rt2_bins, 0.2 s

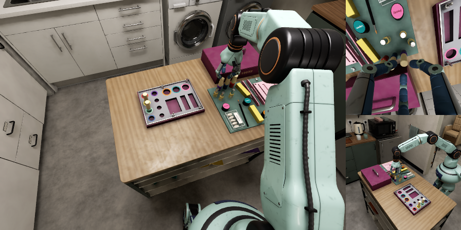R 648 39 125, 0 0 -100, 41 91 1, 32, tips 0 -24 146, 21 12 147, -21 12 146. Base. Head 7 59. Camera 37 218 701, 52 6 -85, 12 -99 0

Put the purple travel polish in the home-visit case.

0 128 129 121 128 128 128 197 128 128 128 128 128 128 128 128 128 128 128 128 128 128
